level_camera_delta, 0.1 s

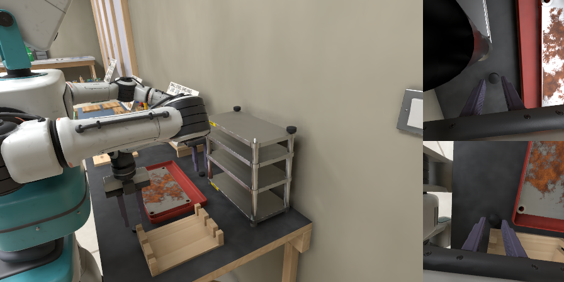R -275 535 658, 0 100 0, 88 0 47, 39. L -70 536 997, 0 100 0, -88 0 -47, 39. Base. Camera 582, -2 38 92, 100 5 0

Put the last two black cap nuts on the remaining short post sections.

R500508500 L500508499 B500500500
